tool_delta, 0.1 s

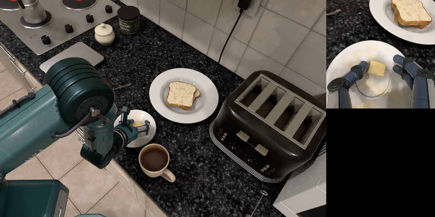R -54 660 383, 37 59 72, 93 -18 -33, 40, tips 0 -28 122, 10 27 123, -10 27 123. Camera 697, 4 83 56, 100 -5 0

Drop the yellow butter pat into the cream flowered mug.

R498497503502500499500t500500500i500500500m500500500
